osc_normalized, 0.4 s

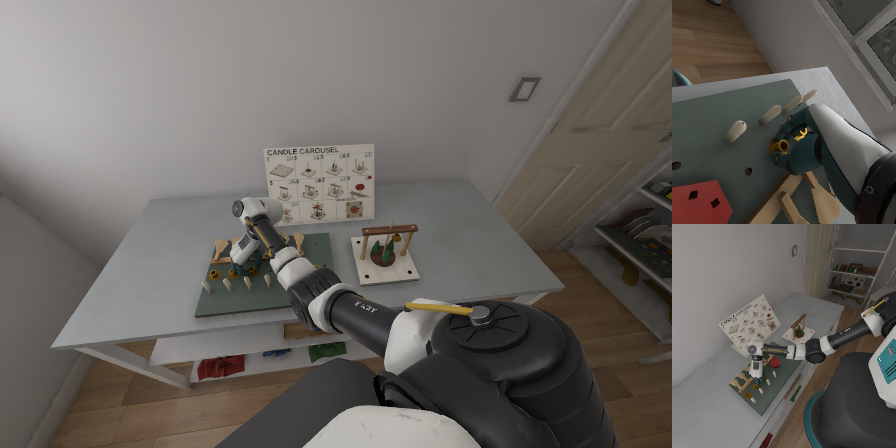R 559 -76 37, 0 0 -100, -2 100 0, 18, tips 15 30 124, 24 62 126, 6 63 126, -10 40 65, -22 39 59. Base. Head -36 45. Camera 73 -50 683, 56 -42 -72, -59 -81 2

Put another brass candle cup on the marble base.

[-0.001, -0.006, 0.141, 0.000, 0.000, 0.000, 1.00, 0.007, 0.057, -0.024, -0.006, -0.045, -0.013, 0.000, -0.025, -0.016, 0.000, 0.000, -0.016, 0.002, 0.006, -0.016, 0.000, 0.000, 0.000, 0.000, 0.000]
